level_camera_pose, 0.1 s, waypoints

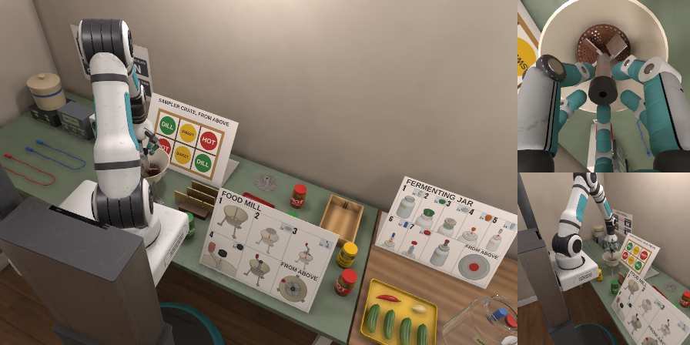R -352 930 995, 0 100 0, -99 0 15, 42, tips 0 -29 147, 27 -9 147, 17 24 146, -17 23 147, -28 -9 147. Base. Camera 1924, 7 71 70, 100 -10 0
R412732499500600500401500515042t500500500i500500500m500500500r500500500l500500500 B500500500

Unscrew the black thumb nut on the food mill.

R412732499500600500430500572042i501499500r499501499
